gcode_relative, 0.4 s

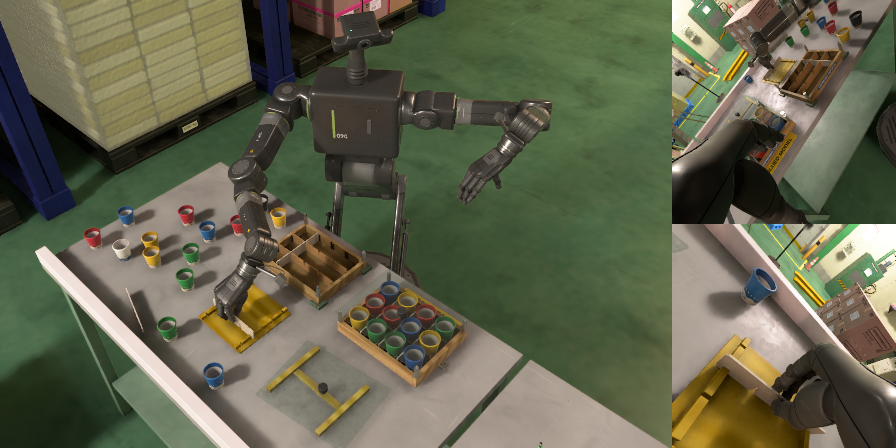R 710 -245 886, -1 -18 -98, 83 -55 9, 0, tips 15 38 125, 25 53 126, 6 53 126, -10 40 66, -21 39 60. L 353 400 1117, 0 0 -100, -50 87 0, 96, tips 15 12 123, 21 -106 124, 4 -106 125, -13 -107 122, -28 -104 102. Base. Camera 1808 300 2265, -73 -16 -66, -18 98 -4

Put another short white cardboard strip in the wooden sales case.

T1 G91 G1 X0.4 Y0.2 Z16.6
T1 M100 (thumb) 0.6 6.8 -2.7
T1 M100 (index) -1.4 -3.4 -1.9
T1 M100 (middle) -0.3 -0.6 -1.8
T1 M100 (ring) 0.1 -0.1 -3.8
T1 M100 (little) 0.7 0.4 -4.1
